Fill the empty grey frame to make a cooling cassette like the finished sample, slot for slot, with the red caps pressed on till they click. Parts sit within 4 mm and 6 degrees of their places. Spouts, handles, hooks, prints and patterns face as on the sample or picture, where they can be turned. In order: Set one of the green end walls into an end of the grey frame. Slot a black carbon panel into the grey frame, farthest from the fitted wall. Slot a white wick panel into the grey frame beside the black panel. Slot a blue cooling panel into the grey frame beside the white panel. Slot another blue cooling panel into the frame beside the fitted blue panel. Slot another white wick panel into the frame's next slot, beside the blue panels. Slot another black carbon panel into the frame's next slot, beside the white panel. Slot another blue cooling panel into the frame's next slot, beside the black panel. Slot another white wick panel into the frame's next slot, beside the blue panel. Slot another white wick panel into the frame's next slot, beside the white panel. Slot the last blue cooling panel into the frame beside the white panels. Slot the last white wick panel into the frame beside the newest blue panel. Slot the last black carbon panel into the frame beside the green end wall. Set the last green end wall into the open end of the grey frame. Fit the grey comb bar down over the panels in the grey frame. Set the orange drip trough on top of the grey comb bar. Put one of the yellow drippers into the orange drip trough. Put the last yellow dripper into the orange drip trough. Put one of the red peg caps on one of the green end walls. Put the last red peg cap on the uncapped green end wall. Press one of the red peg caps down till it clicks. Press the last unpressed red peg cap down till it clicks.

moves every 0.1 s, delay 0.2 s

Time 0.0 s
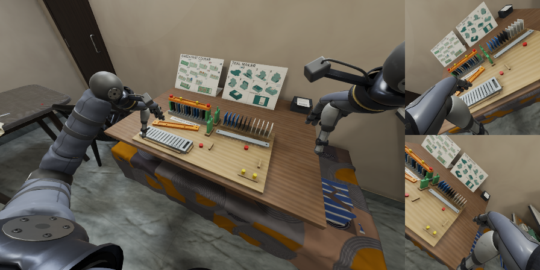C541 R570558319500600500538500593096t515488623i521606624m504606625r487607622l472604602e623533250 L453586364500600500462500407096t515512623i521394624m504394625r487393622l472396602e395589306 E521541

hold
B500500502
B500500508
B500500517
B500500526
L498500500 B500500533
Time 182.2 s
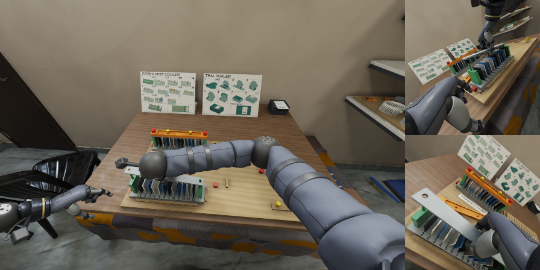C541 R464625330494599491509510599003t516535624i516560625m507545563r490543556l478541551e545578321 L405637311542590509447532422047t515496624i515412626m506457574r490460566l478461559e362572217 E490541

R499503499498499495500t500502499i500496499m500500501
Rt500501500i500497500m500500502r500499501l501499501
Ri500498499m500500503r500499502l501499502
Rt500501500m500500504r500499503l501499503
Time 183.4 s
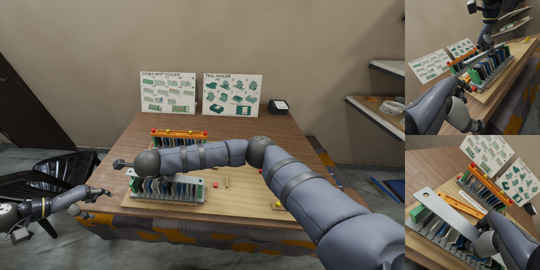C541 R464627330502599488509512599004t516534624i515561625m507544571r490540563l479539557e541577321 L405637311542590509447532422047t515496624i515412626m506457574r490460566l478461559e362572217 E490541

R500504499500500498500
R500504500500499498500m500500501
R500503500500500498500
hold
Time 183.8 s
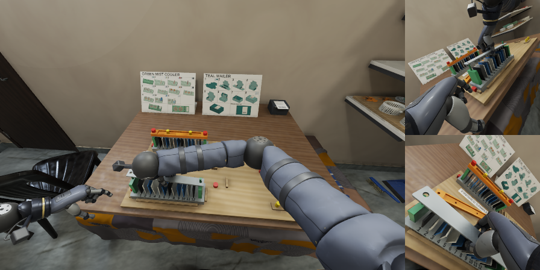C541 R464628330505599488510512599004t516533625i515562626m506544571r490540564l479539558e540578321 L405637311542590509447532422047t515496624i515412626m506457574r490460566l478461559e362572217 E490541

hold
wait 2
R500499500500499500500
R499500499
R499501499500499500500
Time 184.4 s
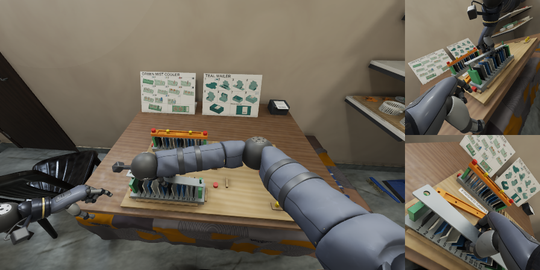C541 R464629330507599487510512599004t516533625i515562626m506544572r490540564l479539558e539578320 L405637311542590509447532422047t515496624i515412626m506457574r490460566l478461559e362572217 E490541

R500502500
hold
hold
hold
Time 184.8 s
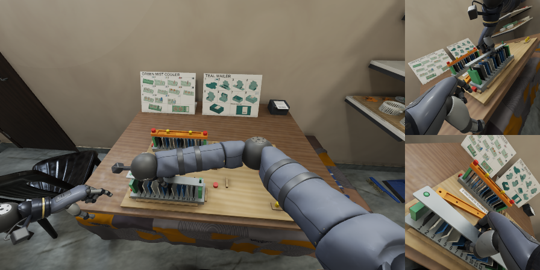C541 R464629330507599488509512599004t516533625i515562626m506544572r490540564l479539558e539578320 L405637311542590509447532422047t515496624i515412626m506457574r490460566l478461559e362572217 E490541

R500500499500500501500
R500503499500500503500
R500505500500500504500
R500505500i500498499
R500505500
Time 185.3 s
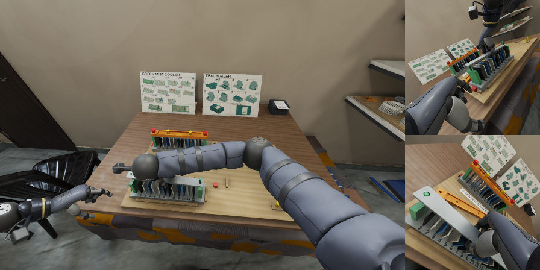C541 R464630330506599488509512599004t516533625i515562626m506544572r490540564l479539558e540579320 L405637311542590509447532422047t515496624i515412626m506457574r490460566l478461559e362572217 E490541

R500505500t499501500
R500503500
hold
hold
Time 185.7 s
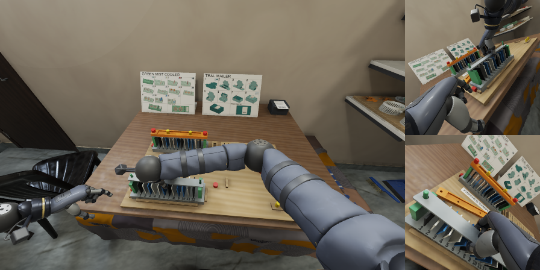C541 R464632330503599488508512599004t516533625i515561625m506544572r490540564l479539558e541580320 L405637311542590509447532422047t515496624i515412626m506457574r490460566l478461559e362572217 E490541

Rt500501500i500499500
Rt500501500
R500501500t500499500i500501500
Rt500497500i500502500
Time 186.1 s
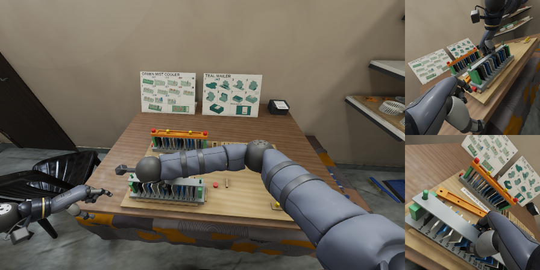C541 R464633330503599488509512599005t515533625i515562625m506544572r490540564l479539558e541580320 L405637311542590509447532422047t515496624i515412626m506457574r490460566l478461559e362572217 E490541

Rt500496500i500504500
Rt500494500i500505500
Rt500487500i499513500m500500501r500500501l500500501
Rt500484499i499515500m500500502r500500502
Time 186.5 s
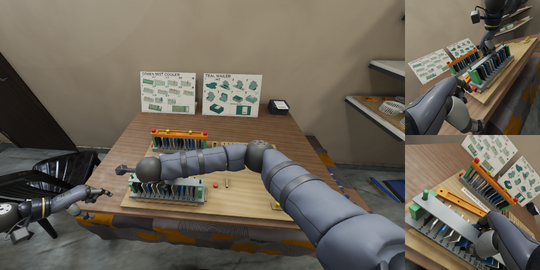C541 R464633330503599488508512599009t515530625i516564625m506544572r490540564l479539558e541580320 L405637311542590509447532422047t515496624i515412626m506457574r490460566l478461559e362572217 E490541

Rl500500501
Rm500500502l500500501
Rt500498500
R500500500
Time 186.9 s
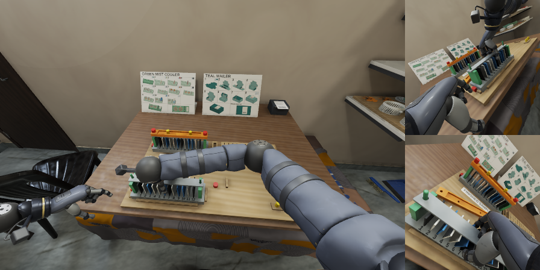C541 R464633330503599488508512599032t515514624i515579625m506544573r490540565l479539559e541580320 L405637311542590509447532422047t515496624i515412626m506457574r490460566l478461559e362572218 E490541

R500499500m500500501
R500496500m500500501
R500492500
R500490501
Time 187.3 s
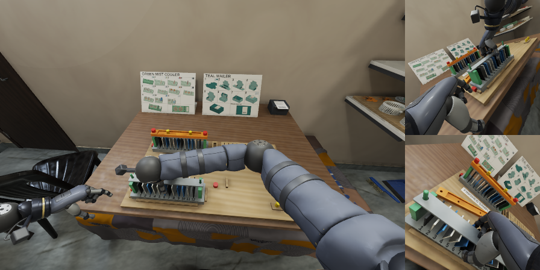C541 R464632330503599488509512599034t515513624i515580625m506544575r490540566l479539559e541580320 L405637311542590509447532422047t515496624i515412626m506457574r490460566l478461559e362572217 E490541

R500490501m500500499e501491503
R500490501e499493502
R500491501e499496501
Re500497501
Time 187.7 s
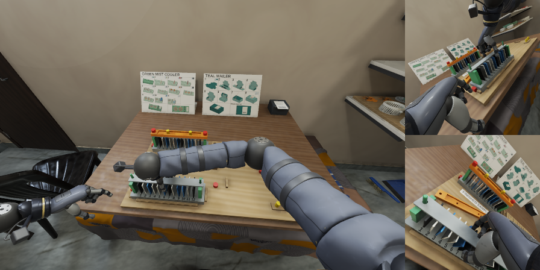C541 R464629330503599488508512599034t515513624i515580625m506544575r490540566l479539559e541578321 L405637311542590509447532422047t515496624i515412626m506457574r490460566l478461559e362572217 E490541

hold
R500500500
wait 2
R500499500
R500497500
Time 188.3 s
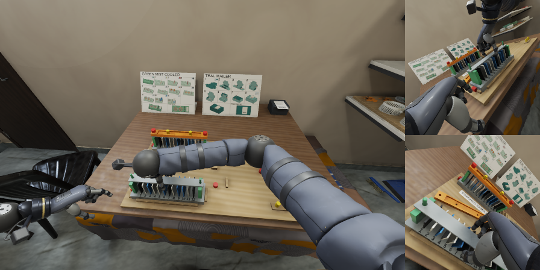C541 R464627330503599488508512599034t515513624i515580625m506543574r490540566l479539559e541577321 L405637311542590509447532422047t515496624i515412626m506457574r490460566l478461559e362572217 E490541

R500489500500499501500
R500482503501498502500
R500481515502496504500
R499487528503495506500
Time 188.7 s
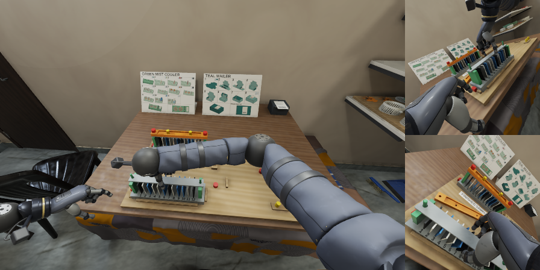C541 R463624331502599488507512599034t515513624i515580625m506543574r490540566l479539559e541576321 L405637311542590509447532422047t515496624i515412626m506457574r490460566l478461559e362572217 E490541

R498500540503494507500
R497512547503493507500e516502501
R497520549503493507500e513504500
R498524547503493508500
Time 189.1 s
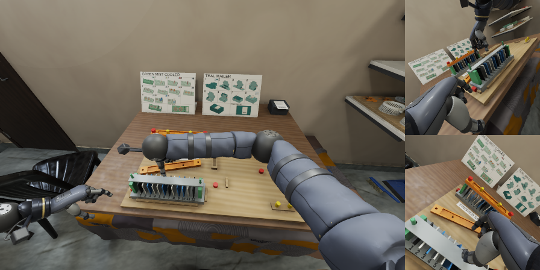C541 R463620341496600491500509600034t515513624i515580625m506543574r490540566l479539559e546574323 L405637311542590509447532422047t515496624i515412626m506457574r490460566l478461559e362572218 E490541

R499533537504493508500
R500540526504494508500
R500536513503495506500
R500526505502497504500
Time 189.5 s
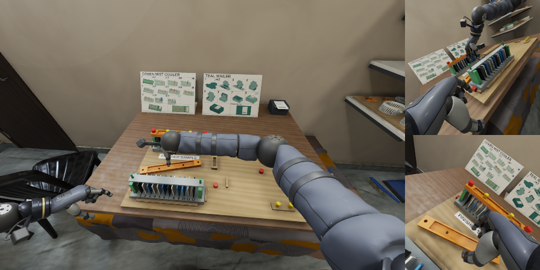C541 R462633362485599495488503599034t515513624i515580625m506543574r490540566l479539559e551578322 L405637311542590509447532422047t515496624i515412626m506457574r490460566l478461559e362572217 E490541

R500513501
hold
R500500499
hold
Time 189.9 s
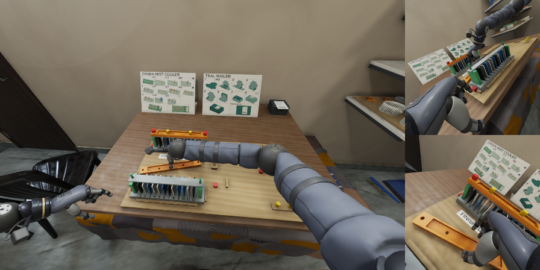C541 R461641364481598497484500599034t515513624i515580625m506543574r490540566l479539559e553584319 L405637311542590509447532422047t515496624i515412626m506457574r490460566l478461559e362572217 E490541

hold
R500501500
R500507500
R500513499
R500516499500499500500e499504498
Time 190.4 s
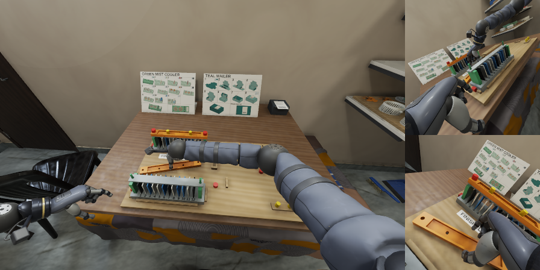C541 R461642364480598497484500599034t515513624i515580625m506543574r490540566l479539559e553584319 L405637311542590509447532422047t515496624i515412626m506457574r490460566l478461559e362572217 E490541

R500514500
R500508500
R500503500
hold
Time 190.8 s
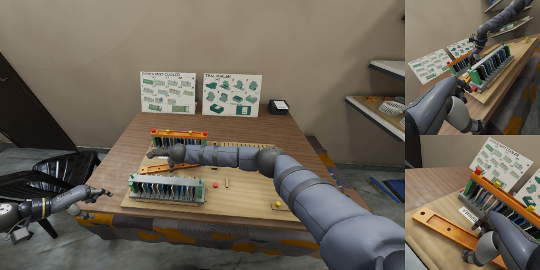C541 R461647364480598497483500599034t515513624i515580625m506543574r490540566l479539559e552586318 L405637311542590509447532422047t515496624i515412626m506457574r490460566l478461559e362572217 E490541

hold
Rt500504500i500496500
Rt500512500i500488500
R501499499t500512500i500488500
Rt500511500i500489500
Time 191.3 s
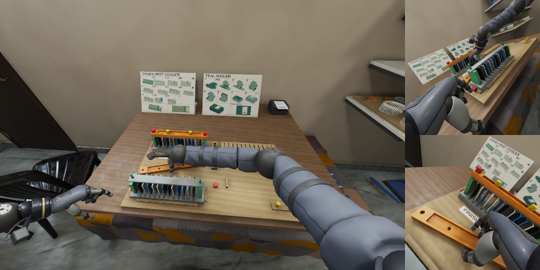C541 R461648364480598497483500599031t515515624i515578625m506543574r490540566l479539559e552587318 L405637311542590509447532422047t515496624i515412626m506457574r490460566l478461559e362572217 E490541

Rt500499500i500497500
Rt501505499i502491498m500500499r500500499l500500499
Rt501512497i502485496m500500497r500500497l500500497
Rt502518495i503483495m500500497
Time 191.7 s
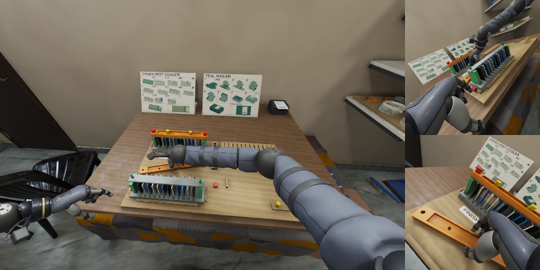C541 R461648364480598497483500599021t515521625i514571626m506543574r490540566l479539559e552587318 L405637311542590509447532422047t515496624i515412626m506457574r490460566l478461559e362572217 E490541

Rm500500497r500500497l501501497
Rt501519495i502482495m500500497r500500497l501501498
Rm500500497l501501498
Ri502482495m500500497r499500497l500500498
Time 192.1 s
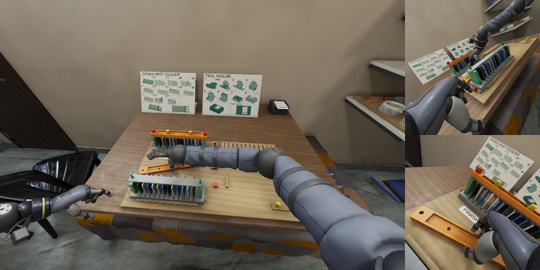C541 R461648364481598497483500599020t515522624i516569625m506543571r491540562l479540556e552587318 L405637311542590509447532422047t515496624i515412626m506457574r490460566l478461559e362572217 E490541

hold
Rt501518496m500500497r500501497l500500498
hold
R500498500
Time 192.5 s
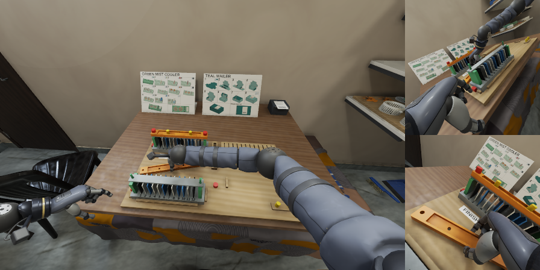C541 R461648364480598497483500599019t515522624i515569625m506543567r490540559l479540554e552587318 L405637311542590509447532422047t515496624i515412626m506457574r490460566l478461559e362572217 E490541

R500491500500501500500m500501498r499501499l500501499
R500481500500502500500
R500468498500504500500
R501457494500505500500m500501499r500501499l500501499e504482507
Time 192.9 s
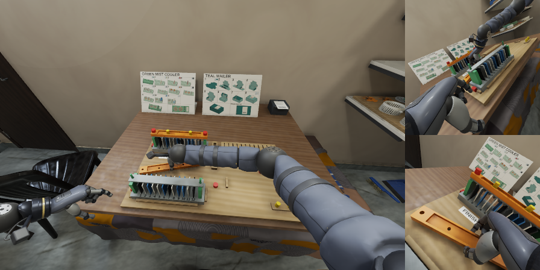C541 R461646364480598497484500599020t515522624i515569625m506544564r490542557l479541552e552586318 L405637311542590509447532422047t515496624i515412626m506457574r490460566l478461559e362572217 E490541

R502453485500506500500e504479508
R502455477500506500500e503480507
R502461468500506500500
R503467462500507499500
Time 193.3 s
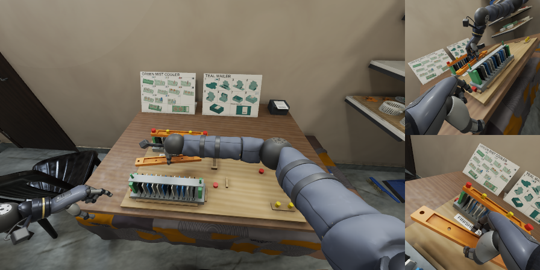C541 R462628360480598499492500600020t515522624i515569625m506545563r490542556l478542551e554579321 L405637311542590509447532422047t515496624i515412626m506457574r490460566l478461559e362572217 E490541

R504473457499507499500
R504477455499506500500
R504486458500505500500e491498500
R503497465500505499500e489501499
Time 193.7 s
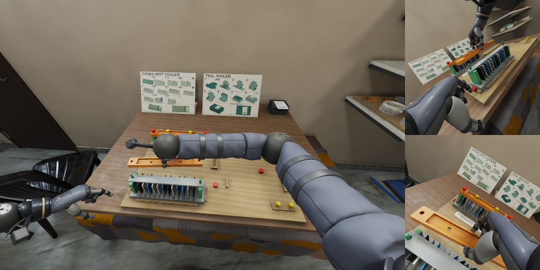C541 R463615344480598501502500600020t515522624i515569625m506545563r490542556l478542551e553575323 L405637311542590509447532422047t515496624i515412626m506457574r490460566l478461559e362572217 E490541

R501508479499505499500
R500515490
R500511497500501500500
R501505500500501500500
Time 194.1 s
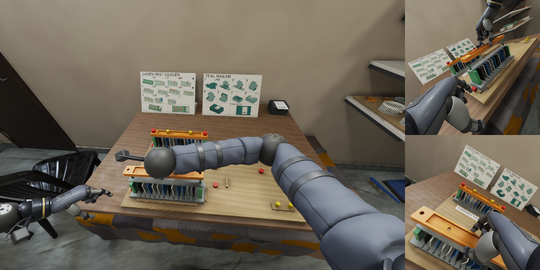C541 R464614332480598502508499600020t515522624i515569625m506545563r490542556l478542551e550576322 L405637311542590509447532422047t515496624i515412626m506457574r490460566l478461559e362573218 E490541

hold
hold
Rt502519496r500501500
R500501499
R500502499499500501500
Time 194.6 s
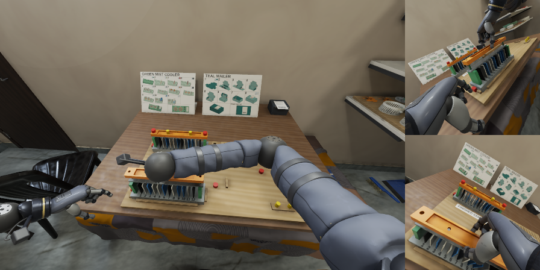C541 R464617331481598502510500599020t515522624i515569625m506545563r490542556l478542551e550578322 L405637311542590509447532422047t515496624i515412626m506457574r490460566l478461559e362573218 E490541

R501504499
R501505500
R500506500
R500505500
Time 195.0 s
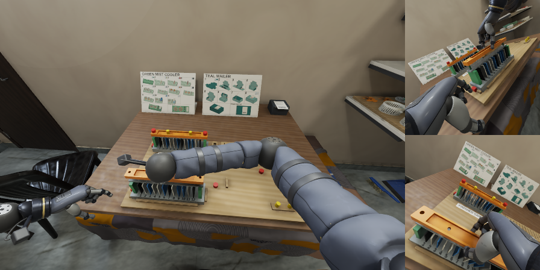C541 R464618331480598501510501599020t515522624i515569625m506545563r490543556l478542551e550579321 L405637311542590509447532422047t515496624i515412626m506457574r490460566l478461559e362573217 E490541

R500505500
R500505500
R500506500
R501506500
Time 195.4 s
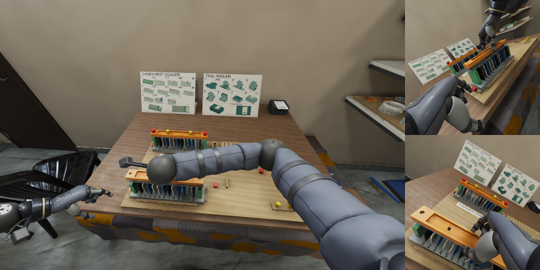C541 R464621331480598501510501599020t515522624i515569625m506545563r490543556l478542551e550580321 L405637311542590509447532422047t515496624i515412626m506457574r490460566l478461559e362573217 E490541

R501505500
R500505500
R500504499
hold
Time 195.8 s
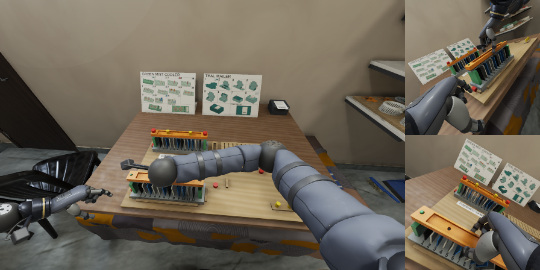C541 R464623331480598501510501599020t515522624i515569625m506545563r490543556l478542551e551582320 L405637311542590509447532422047t515496624i515412626m506457574r490460566l478461559e362573217 E490541

hold
hold
Rt502517496i502483496
Rt501508499i501492499
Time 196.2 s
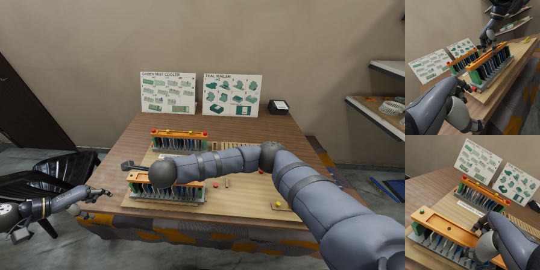C541 R464624331480598501510501599020t515522624i515569625m506545563r490543556l478542551e551582320 L405637311542590509447532422047t515496624i515412626m506457574r490460566l478461559e362573218 E490541

Rt500499500i500501500
Rt500498500i500501500
R500500500t500497500i500503500
Rt500497500i500503500
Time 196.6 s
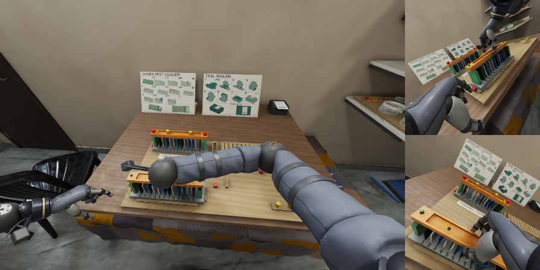C541 R464624331480598501510501599023t515520625i515571626m506545563r490543556l478542551e551582320 L405637311542590509447532422047t515496624i515412626m506457574r490460566l478461559e362573218 E490541

Rt500492500i500509500m500499503r500498502l500499502
Rt500494500m500498507r500497504l500499503
Rt500497500m500498507r500498507l501498505
Rm500499507l500499503
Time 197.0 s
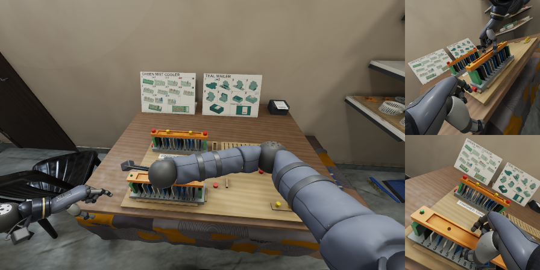C541 R464624331480598501510501599031t515515625i515577626m506544564r490542557l478542552e551582320 L405637311542590509447532422047t515496624i515412626m506457574r490460566l478461559e362573217 E490541

Rm500500505r500499503l501498504
R500494500500499500500r500500502
R501485500500498501500r500500502l501499503e502490504
R506475500500494501500r500500502e512484506
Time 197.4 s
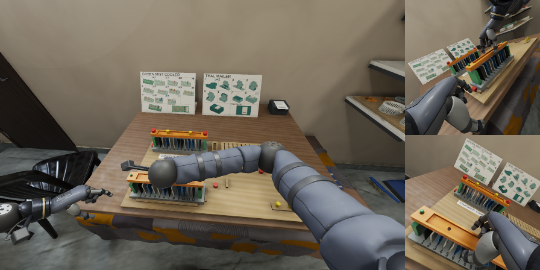C541 R464624331480598501510501600033t515513624i515580626m506543573r490540563l478539557e551582320 L405637311542590509447532422047t515496624i515412626m506457574r490460566l478461559e362573217 E490541

R513468499499488502500r500500502e525482506
R525472498498484503500l500500501e541486502
R538485496498483503500m500500501e558492496
R547498495498484503500e567496488
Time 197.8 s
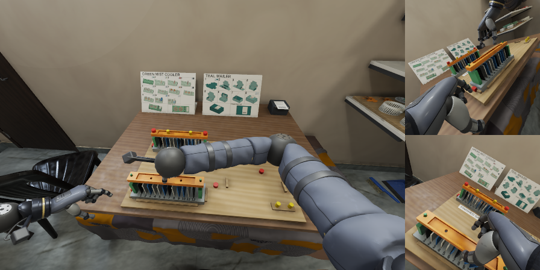C541 R468613330478597498497501600033t515513625i515580626m506543574r490540566l479539559e556576322 L405637311542590509447532422047t515496624i515412626m506457574r490460566l478461559e362572218 E490541

R551507494498484503500
R552510494498485502500
R552511493498485502500
R551511493498485503500
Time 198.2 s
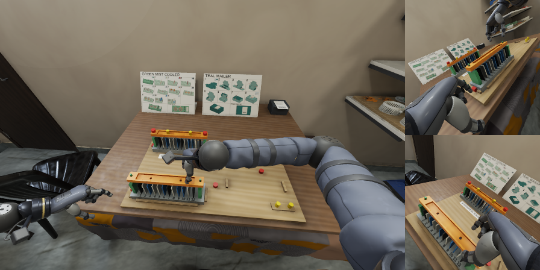C541 R487612328475596490473503596033t515513625i515580626m506543575r490540566l479539560e583574317 L405637311542590509447532422047t515496624i515412626m506457574r490460566l478461559e362572217 E490541

R552511494498485503500
R552511494498486502500
R552511494498485502500
R551511494498485502500
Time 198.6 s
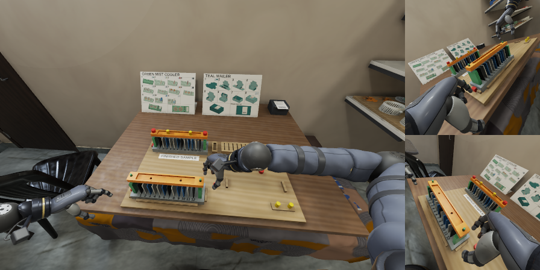C541 R509617324475595482453504588033t515513625i515580626m506543575r490540566l479539560e610571299 L405637311542590509447532422047t515496624i515412626m506457574r490460566l478461559e362572217 E490541

R551510495498485503500
R551511494498485503500
R552511494499485502500
R551511494499485502500
